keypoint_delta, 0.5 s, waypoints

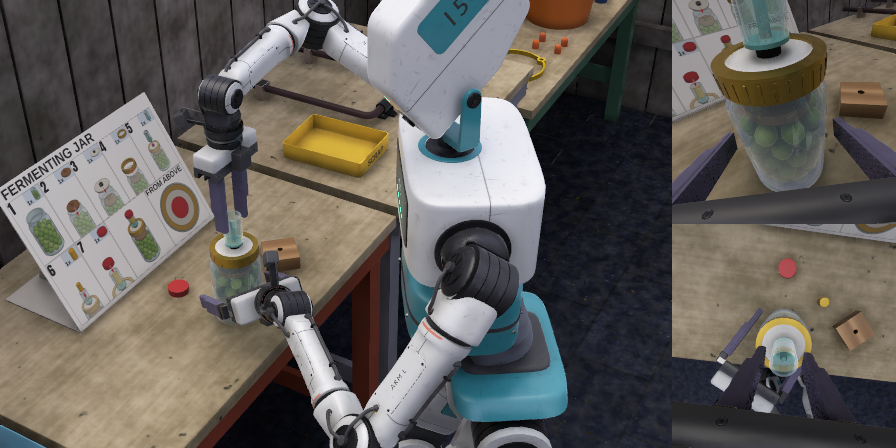R -209 1102 1546, 0 100 0, 53 0 85, 48. L -209 1272 1544, -45 46 77, 86 0 50, 128. Base. Camera 2129, -1 59 81, 100 1 0

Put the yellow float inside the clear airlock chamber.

R490460540501500500499500500 L520480460500500500500500500 B500500500
